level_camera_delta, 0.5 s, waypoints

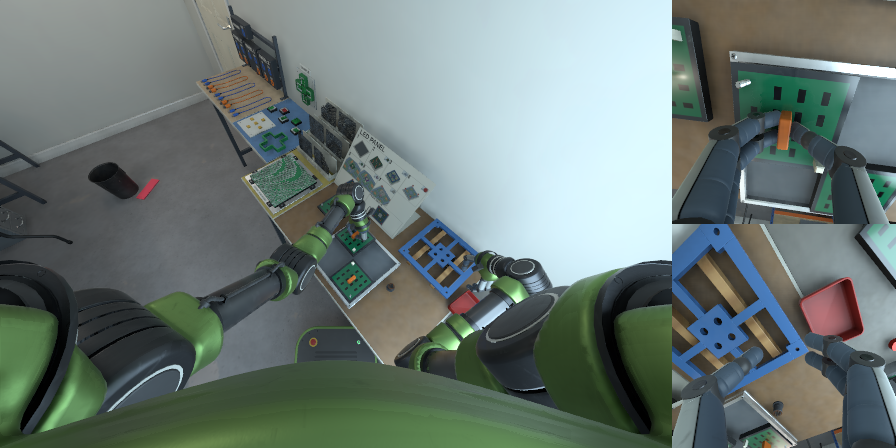R 467 778 231, 0 100 0, 19 0 -98, 46, tips 0 -32 145, 12 31 147, -12 31 147. L 82 850 436, -5 100 6, 63 8 -78, 5, tips 0 12 143, 12 -10 146, -12 -10 146. Base. Head 0 60. Camera 1756, 0 87 50, 100 0 0

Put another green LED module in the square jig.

R500500500t500500500i500500500m500500500 L500512498500499501495t500469481i500528484m500529483 E500500
